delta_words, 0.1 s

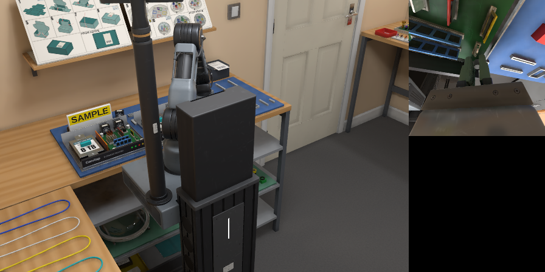R -12 895 1655, 10 99 -4, 46 0 89, 12. Base. Camera 1810, -1 52 85, 100 2 0

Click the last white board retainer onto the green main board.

R down 3 close 6
